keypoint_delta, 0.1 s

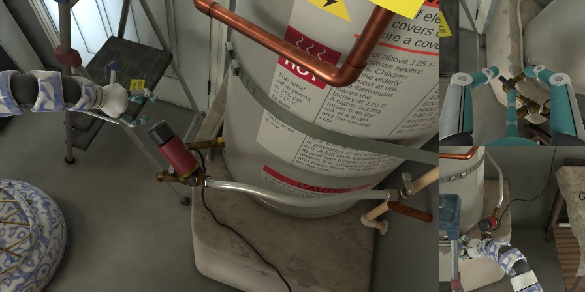R -185 747 578, 62 68 39, 66 -19 -72, 51, tips 0 -34 146, 29 17 146, -29 17 146. Camera 952, 4 86 51, 100 -5 0

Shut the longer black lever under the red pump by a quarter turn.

R500528499497501504503499497t500499500i500500500m500500500
